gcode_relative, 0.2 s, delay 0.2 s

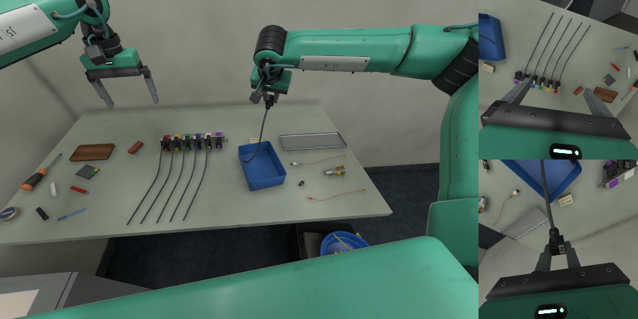R 665 -215 1160, 44 -25 -86, 50 87 0, 27. L 621 205 1219, 0 0 -100, 0 100 0, 110. Camera 133 -13 1485, 64 -11 -76, -17 -99 0

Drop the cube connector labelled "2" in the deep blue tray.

T1 G91 G1 X-4.7 Y-0.4 Z-40.8 A1.2 B2.0 C3.4 S0.5
T2 G91 G1 X0.4 Y-0.2 Z-0.2
